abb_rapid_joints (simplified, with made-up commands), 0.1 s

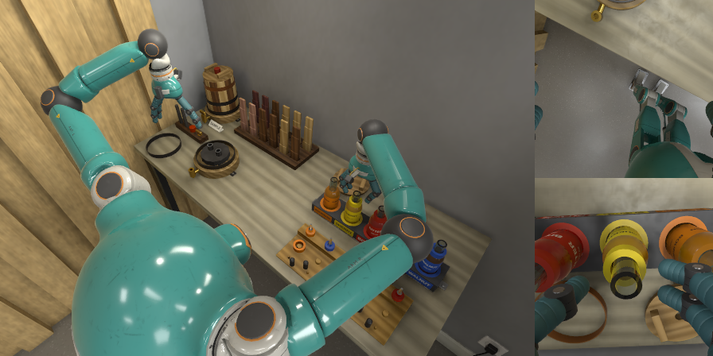R joints 99 41 -70 69 92 -93 -40, 573 -110 989, 1 0 -100, 0 100 0, 54, tips 0 -36 146, 12 35 147, -12 35 147. L joints 123 111 -79 116 -60 110 -29, 306 398 1173, 0 0 -100, 42 -91 0, 126, tips 0 75 145, 12 -74 147, -12 -74 147. Torso joints 468. Base. Camera -46 -370 1726, 47 51 -72, 70 -72 -5
T_ROB_R: MoveAbsJ [99.2,40.8,-70.4,69.1,92.2,-93.5,-40.5], v10, fine, tool0;
T_ROB_R: g_MoveTo 54.0;
T_ROB_R: Set_thumb [0.0,-36.2,145.6];
T_ROB_R: Set_index [11.5,34.8,146.5];
T_ROB_R: Set_middle [-11.5,35.0,146.5];
T_ROB_L: MoveAbsJ [123.2,110.7,-79.4,115.8,-60.2,110.0,-29.1], v10, fine, tool0;
T_ROB_L: g_MoveTo 126.1;
T_ROB_L: Set_thumb [0.0,75.1,145.4];
T_ROB_L: Set_index [11.5,-74.0,146.6];
T_ROB_L: Set_middle [-11.5,-74.0,146.6];
Set_torso [467.5];
Set_base [0.0,0.0,0.0];

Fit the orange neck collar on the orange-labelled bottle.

T_ROB_R: MoveAbsJ [101.9,43.2,-69.6,75.0,94.9,-96.0,-35.8], v300, fine, tool0;
T_ROB_R: g_MoveTo 55.8;
T_ROB_R: Set_thumb [0.0,-37.0,145.7];
T_ROB_R: Set_index [11.5,35.6,146.6];
T_ROB_R: Set_middle [-11.5,35.3,146.5];
T_ROB_L: MoveAbsJ [123.4,110.8,-79.2,115.8,-60.1,110.1,-29.0], v10, fine, tool0;
